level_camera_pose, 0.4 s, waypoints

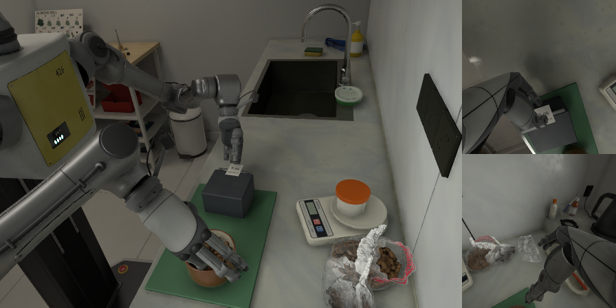R -63 463 387, 43 87 24, 50 -1 -87, 101, tips 9 -7 134, 26 110 135, 7 110 135, -11 44 71. L -41 598 806, -3 43 -90, -1 -91 -42, 12, tips 15 -30 134, 16 -70 135, 7 -47 80, -11 -44 71. Base. Camera 686, -5 57 82, 100 10 0
R484616347543587524550499413101t500500500i500500500m500500500r500500500 L490649452497543410499409458012t500500500i500500500m500500500r500500500 B500500500

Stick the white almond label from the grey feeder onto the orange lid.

L490649452497543410499409458005t501495500i501508500r499500500
